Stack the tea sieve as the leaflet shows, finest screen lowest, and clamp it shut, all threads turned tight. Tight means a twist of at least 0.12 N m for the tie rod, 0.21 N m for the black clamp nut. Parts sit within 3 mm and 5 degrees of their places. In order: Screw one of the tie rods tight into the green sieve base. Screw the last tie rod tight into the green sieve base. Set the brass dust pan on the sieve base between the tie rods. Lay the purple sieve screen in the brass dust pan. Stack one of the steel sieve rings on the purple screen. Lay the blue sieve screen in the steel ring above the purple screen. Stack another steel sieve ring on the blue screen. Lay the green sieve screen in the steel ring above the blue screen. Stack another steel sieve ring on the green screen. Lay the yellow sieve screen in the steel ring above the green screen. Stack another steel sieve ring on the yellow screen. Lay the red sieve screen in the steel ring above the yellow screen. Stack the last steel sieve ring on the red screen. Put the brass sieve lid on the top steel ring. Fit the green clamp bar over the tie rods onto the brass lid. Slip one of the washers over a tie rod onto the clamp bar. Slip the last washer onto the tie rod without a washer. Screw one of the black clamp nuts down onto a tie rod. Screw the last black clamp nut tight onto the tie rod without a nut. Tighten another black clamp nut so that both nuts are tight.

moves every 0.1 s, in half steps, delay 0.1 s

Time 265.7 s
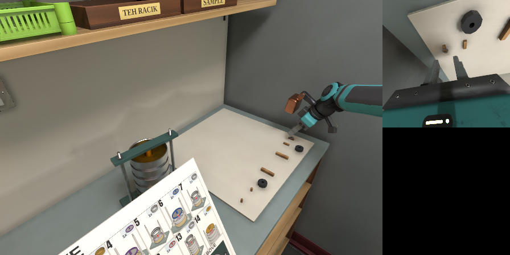C534 R602637445464587535431500427034

hold
hold
R500512497
R502526496
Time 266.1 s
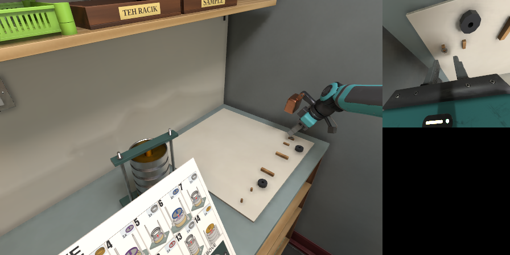C534 R601636445464587535431500427034

R502536496
R500534497
R500522497
hold
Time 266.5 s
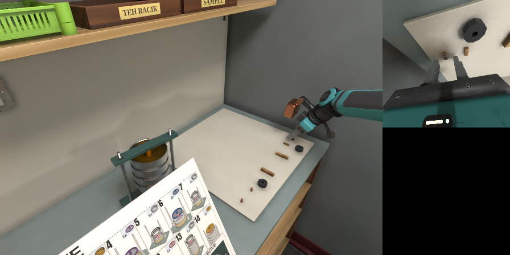C534 R602642445464587535431500427034

hold
hold
R499498499500500500466
hold
hold
